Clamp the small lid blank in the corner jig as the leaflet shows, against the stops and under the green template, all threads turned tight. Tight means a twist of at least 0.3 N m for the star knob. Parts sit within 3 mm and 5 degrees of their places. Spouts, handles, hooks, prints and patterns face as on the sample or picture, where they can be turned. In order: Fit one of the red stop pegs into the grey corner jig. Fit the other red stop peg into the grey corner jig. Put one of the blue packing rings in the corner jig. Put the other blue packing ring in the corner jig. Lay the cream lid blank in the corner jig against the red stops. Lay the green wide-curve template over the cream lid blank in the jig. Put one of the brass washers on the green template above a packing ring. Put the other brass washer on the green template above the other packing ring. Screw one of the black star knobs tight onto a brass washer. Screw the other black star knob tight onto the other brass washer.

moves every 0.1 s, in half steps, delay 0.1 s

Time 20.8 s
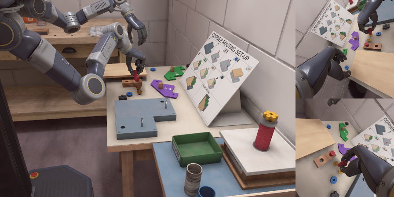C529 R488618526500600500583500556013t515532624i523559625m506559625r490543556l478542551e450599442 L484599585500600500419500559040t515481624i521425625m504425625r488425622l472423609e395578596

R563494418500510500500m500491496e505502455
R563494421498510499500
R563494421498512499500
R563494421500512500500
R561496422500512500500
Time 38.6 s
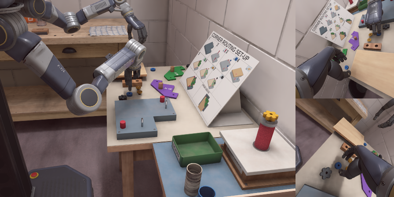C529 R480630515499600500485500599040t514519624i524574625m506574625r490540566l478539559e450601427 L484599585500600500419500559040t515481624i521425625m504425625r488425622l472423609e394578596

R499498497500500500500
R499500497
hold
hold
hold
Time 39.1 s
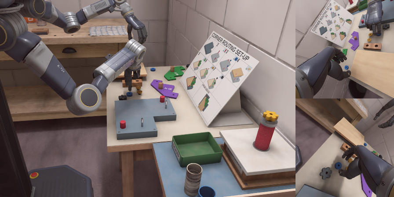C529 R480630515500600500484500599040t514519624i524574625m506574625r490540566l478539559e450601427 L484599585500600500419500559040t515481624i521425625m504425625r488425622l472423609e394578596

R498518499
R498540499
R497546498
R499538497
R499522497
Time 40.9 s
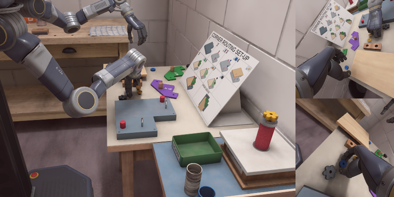C529 R480640515500600499484500599027t515524625i524566625m507567625r490540566l478539559e447603427 L484599585500600500419500559040t515481624i521425625m504425625r488425622l472423609e394578596

Rt500501499i500496500m500495500
Rt500503499i499500500m499500500
Rt501508498i499499499m500499499r500500499
Rt501513497i499498499m500498498r500500497l501500497
Rt501514497i499496499m500495498
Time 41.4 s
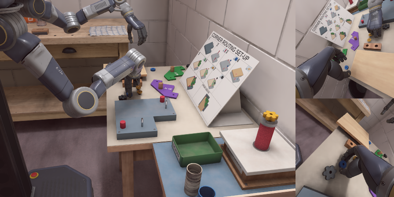C529 R480640515500600500484500599024t515525624i524564625m506564625r490540566l478539559e447603427 L484599585500600500419500559040t515481624i521425625m504425625r488425622l472423609e394578596

R499498497500502500500i499495499r500500497
R502482497500504500500t501511498i499494499r500500497l501500498
R507464492501506498500l500500498
R520460477501518498500r500500497l500500498e508492482
R535468463500530500500l500500498
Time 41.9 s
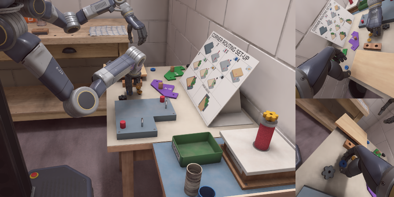C529 R481636515500600500486500599022t515527624i523564625m506565625r490540561l479540555e447603427 L484599585500600500419500559040t515481624i521425625m504425625r488425622l472423609e394578596

R542476455500534500500r500501497l500501498
R542480455500534500500
R542482455500534500500
R541482457500534500500r500501499l500501498
R541482457500534500500
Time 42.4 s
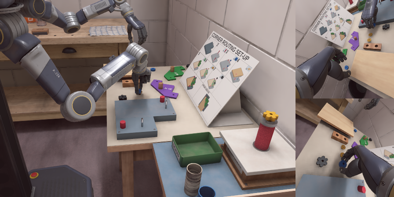C529 R492629504500600500517500599022t515527624i523564625m506564625r490541558l479541553e446603420 L484599585500600500419500559040t515481624i521425625m504425625r488425622l472423609e394578596

R543482458500534500500
R544482456500534500500r499501499
R541482457500536500500
R541482457499536497500
R541482457499534497500
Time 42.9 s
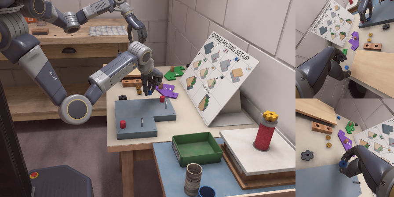C529 R504625492499600500549500587022t515527624i523564625m506564625r490542556l478541551e445604417 L484599585500600500419500559040t515481624i521425625m504425625r488425622l472423609e394578596

R544482456500534500500
R543482458500534500500
R541484457500534500500
R538486457500532500500e512488491
R530498467498526499500
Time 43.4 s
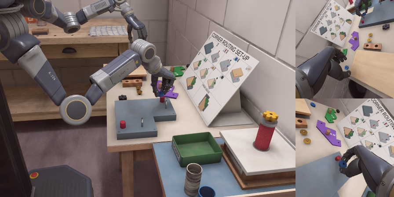C529 R516620480500600501574500567022t515527624i523564625m506564625r490542556l478541551e446602415 L484599585500600500419500559040t515481624i521425625m504425625r488425622l472423609e394578596

R519510479498518499500
R508510491
hold
hold
hold
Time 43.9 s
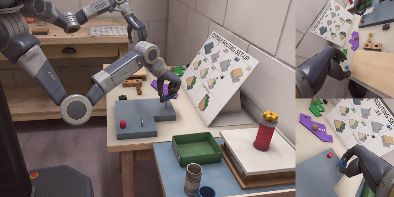C529 R521621476499600500583500556022t515527624i523564625m506564625r490542556l478541551e446602414 L484599585500600500419500559040t515481624i521425625m504425625r488425622l472423609e394578596

hold
R499504497t500511497r500501499
R501510498
R498510499
R498508499
R498508499
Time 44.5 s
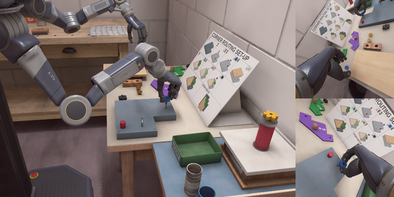C529 R521623476500600500583500556022t514527624i523564625m506565625r490543556l478541551e446602414 L484599585500600500419500559040t515481624i521425625m504425625r488425622l472423609e394578596

R498510499
hold
hold
hold
R497510498
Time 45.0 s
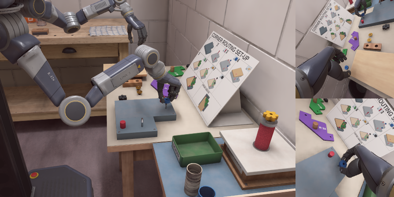C529 R522625476500600500583500556022t514527624i523564625m506564625r490543556l478541551e445603415 L484599585500600500419500559040t515481624i521425625m504425625r488425622l472423609e394578596

R497520498
R499524497
R499522497
R498522499
R498520499
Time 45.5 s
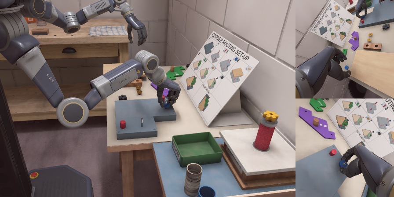C529 R521630476500600500583500556022t514527624i523564625m506565625r490543556l478541551e443604415 L484599585500600500419500559040t515481624i521425625m504425625r488425622l472423609e394578596

R498512499
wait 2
Lt500501500i500499501
Lt500508501i501491502m500495501r500506498l500502500
Lt500519501i502482502m501485502r501522487l503516496
Lt500526500i502474499m502475501r502533467l506534480
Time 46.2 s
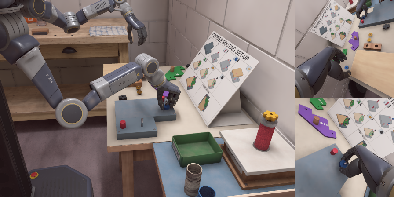C529 R521633476500600500583500556022t514527624i523564625m506564625r490543556l478541551e442605415 L484599585500600500419500559044t515483625i521422626m504424625r488426621l472423609e394578596

Lt501523498m502475499r502527454l506534463
Li501488497m501483498r501511461l502519460
Rt502511498i500494498 Lr501501479l501504472
Ll500500490
Lr500500498l501500498
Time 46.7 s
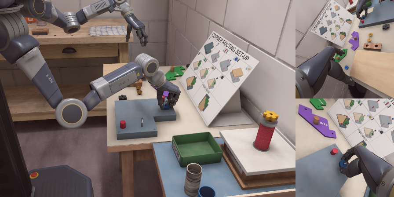C529 R521633476500600500583500556022t514527624i524564625m506564625r490543556l478541551e442605415 L484599585500600500419500559096t515511623i523396625m506394625r490460569l478461565e394578596

Rt501505499i499497499m500497499 L504498500500498500500t500488501i500509501m500508500r500500499l500500497
R498500499500498500500t500500499i499500500m500499500 L514498503500492500500t500484501i500512501m500512500
Rt500498500i499502500m500502500 L532516509500484500500t500486501i500512500m500512500
R499500497501502498500t500498500i500503500m500503500 L550546513500474500500t499488500i500509499m500512500
R499486497t500497500i500504500m500504500 L560570516501470498500t499487500i500510500m500512500e526514483
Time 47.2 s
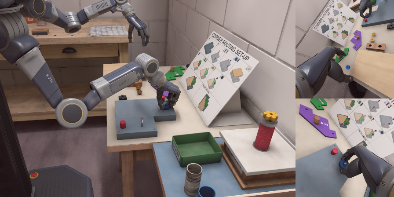C529 R521633476500600500582501557025t514525624i524565625m506565625r490543556l478541551e442605415 L488600586500600499416500553076t516497624i523408626m506405625r490460566l478461559e397577595

R499464497t500492500i500509500m500508500r500499502l500499501 L562578517501468498500t500487500i500512500m500512500e527514481
R492444486t501492500i500509500m500508500r500497503l501498505 L561576519501468498500t500490500i500512500m500512500
R479434465500502500500t501495500m500506500r500498506l501498505 L557576517503468499500t500498500i500505500m500507500
R465442441r500499504l501498504 L546568512503474499500t500498500i500504500m500505500
R455460421500504500500l500500504 L527554506501486498500t500497499i500503499m500502499
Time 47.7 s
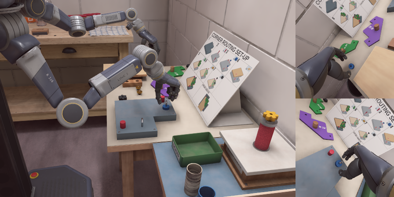C529 R520622472500600500583500555043t514518624i524575625m506575625r490540559l479539555e443604413 L505621591500600500404500526044t515482625i523424625m506422625r490460566l478461559e405581589

R449476411499504502500r500500502e455520465 L512534502501494498500t501482496i499510498m500509497r500500498l501499498
R446482409501504503500r500500502l500500503e450520467 L503512499t500495500i500503500m500503500r500500499l501500500
R446484409501504503500r500500502 Lt500504501i501498501m500500501
R446484409500504500500r500500502 L498498499r500500501
R448484410500504500500r500500502
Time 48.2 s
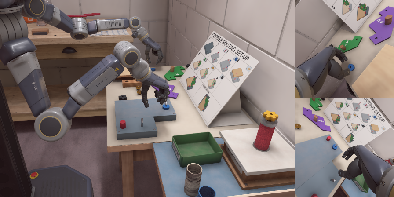C529 R506615449500600501586500552044t514517624i524576625m506576625r490540564l478539559e430609405 L509629592500600500402500520032t515475624i523428625m506428625r490460565l479461559e408583586

R448484410499504502500r500500502 Li500499500m500499500
R447484408499506502500
R447484408
R449484409499504502500
R449484409499504502500
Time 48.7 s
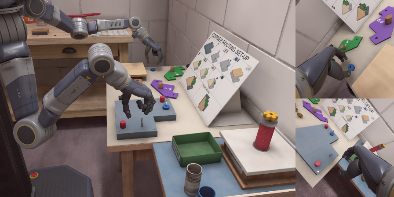C529 R492610424501600501588499548044t514517624i524576625m506576625r490540566l478539560e417614403 L509629592500600500402500520039t515480624i524426625m506426625r490460566l479461559e408583586

R446486409499504502500
R446484409500506500500e475496479
R448484410
R448484410499504502500
R449484411499504502500
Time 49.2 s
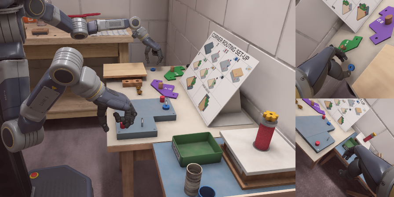C529 R479606402501600500590499544044t514517624i524576625m506576625r490540566l478539560e409614399 L509629592500600500402500520039t515480624i524426625m506426625r490460566l479461559e408583586

R449486411499504502500
R458496428502504501500
R472510456
R487514479499502502500
R495508493
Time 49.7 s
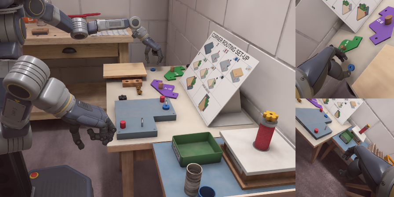C529 R466604379500600501591499541044t514517624i524576625m506576625r490540566l478539560e406612394 L509629592500600500402500520039t515480624i524426625m506426625r490460566l479461559e408583586

hold
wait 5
L497500501
R499500502
L497500501
hold
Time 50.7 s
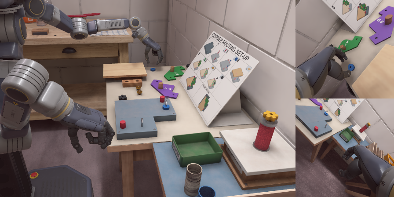C529 R466606379500600500592500540044t514517624i524576625m506576625r490540566l478539560e405612395 L509630592500600500402500520039t515480624i524426625m506426625r490460566l479461559e408583586

hold
L499520502
L501540503
L501548503
L500540500
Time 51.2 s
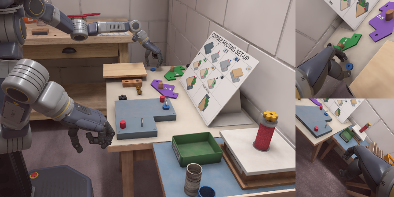C529 R466606379500600500592500540044t514517624i524576625m506576625r490540566l478539560e405612395 L509636593500600500402500520039t515480624i524426625m506426625r490460566l479461559e408585585

L498522499
hold
L497500501
hold
hold
L498500499500496500500t500495500i500504500m500504500
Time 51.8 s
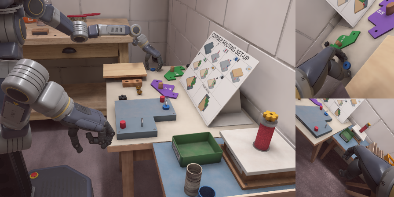C529 R466606379500600500592500540044t514517624i524576625m506576625r490540566l478539560e405612395 L509640593500600500402500520039t515480624i524426625m506426625r490460566l479461559e409586583

L498500499500494500500i500505500m500505500e498496503
Lt500495500i500505500
L497500501500502500500t500495500i500505500m500505500
Lt500495500i500505500m500504500
L500500500500502500500t500495500i500505500m500505500
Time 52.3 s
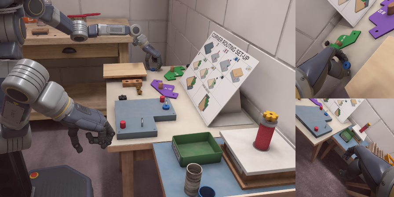C529 R466606379500600500592500540044t514517624i524576625m506576625r490540566l478539560e405612395 L509640593500600500402500518029t515476625i524432625m506431625r490460566l479461559e409586584

Lt500494500i500506500m500505500
Lt500499500i500501500m500505500
Lt500494498i499502499m500501499
Lt501489497i499504498m500502498r500500498l500499498
Lt501485496i499506498m500503498r500500497l500500497
Lt501487497r500500497l501500497
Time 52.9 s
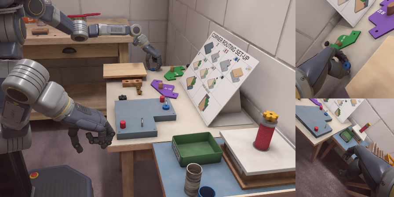C529 R466606379500600500592500540044t514517624i524576625m506576625r490540566l478539560e405612395 L510640593499600500402499519023t515473625i524436625m506435625r490460566l479461559e409586584

Lm500505498r500500497l501500497
L498496499r500500497
L498478499r500500497l500500498
L497458494498502499500r500500497l500500498
L495450465
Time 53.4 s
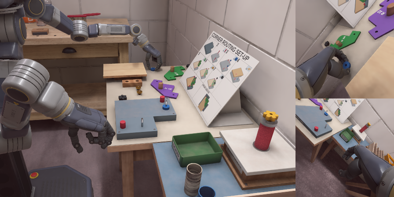C529 R466606379500600500592500540044t514517624i524576625m506576625r490540566l478539560e405612395 L510638593499600500402499519022t515472624i524436625m506435625r491460561l479461555e409585584

L492456433501504498500r500499497l500499498
L490470409500506500500e491508500
L491482398500504500500e496510495
L490490396500504500500r499499499l500499499e501514489
L490492396500506500500e508514486
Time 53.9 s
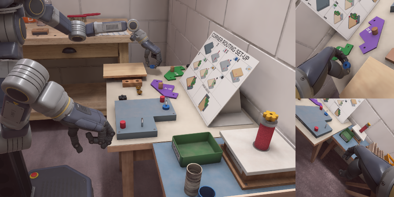C529 R466606379500600500592500540044t514517624i524576625m506576625r490540566l478539560e405612395 L508629574500600500402500522022t515472624i524436625m506435625r491459557l479460552e406587585

L490490396500506500500e512510484
L490490396499506502500r500498499l500499500e517508482
L489490395499506502500e521506480
L489490397498506499500e525506477
L489490397498506499500e528502475
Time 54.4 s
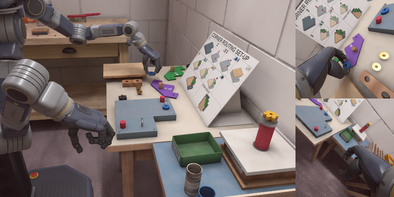C529 R466606379500600500592500540044t514517624i524576625m506576625r490540566l478539560e405612395 L506627548500600500404500527022t515472624i524436625m506435625r490458556l478458551e409590580

L489492397500506500500e532500472
L489490397500504500500e537498468
L489490397500504500500e539498464
L489490397500506500500e541496461
R497498501 L489490397500506500500e543492458
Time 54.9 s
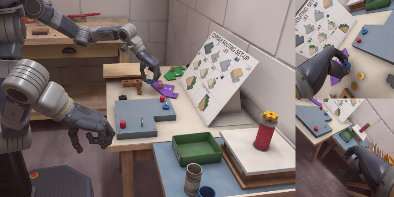C529 R466606379500600500592500540044t514517624i524576625m506576625r490540566l478539560e405612395 L503624516500600500405500532022t515472624i524436625m506435625r490457556l478458551e418590572

L489490397500506500500e543490453
L489490397498506499500e543488449
L489490397498504499500
L488490399500504500500
L488490399500506500500
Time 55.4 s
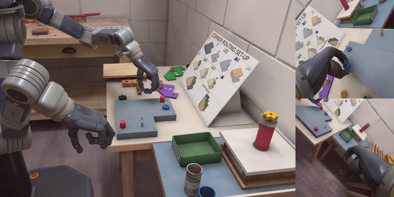C529 R466606379500600500592500540044t514517624i524576625m506576625r490540566l478539560e405612395 L501622487500600500407500537022t515472624i524436625m506435625r490457556l478458551e430587559

L491490398498506499500
L491490398498504499500e533476429
L488490399498504499500e531472426
L488490399499506497500e524474422
L489494406501506498500
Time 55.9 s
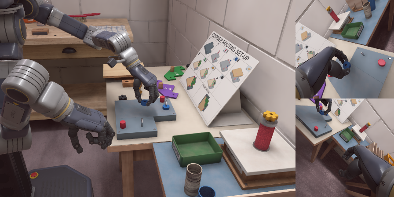C529 R466606379500600500592500540044t514517624i524576625m506576625r490540566l478539560e405612395 L499620459499600500409500541022t515472624i524436625m506435625r490457556l478458551e439582539

L492506433500504500500
L496514463
L496510486
hold
hold
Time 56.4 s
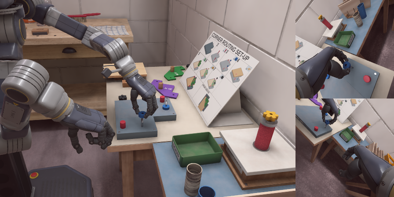C529 R466606378500600500592500540044t514517624i524576625m506576625r490540566l478539560e405612395 L497621442500600500410500544022t515472624i524436625m506435625r490457556l478458551e441579526

hold
L497500501
hold
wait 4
L498498503
hold
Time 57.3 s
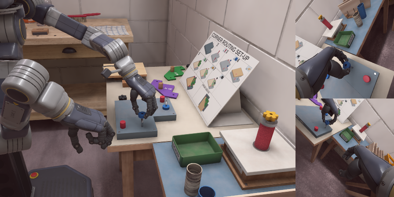C529 R466606379500600500592500540044t514517624i524576625m506576625r490540566l478539560e405612395 L497621442500600500410500544022t515472624i524436625m506435625r490457556l478458551e441579526

hold
hold
L497502501
L497508501
L497510501
L497508501
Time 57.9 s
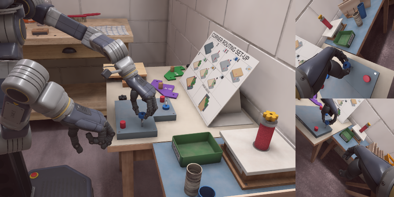C529 R466606379500600500592500540044t514517624i524576625m506576625r490540566l478539560e405612395 L497622443500600500410500544022t515472624i524436625m506435625r490457556l478458551e441579526

L497508501
L499508502
hold
hold
L496498502
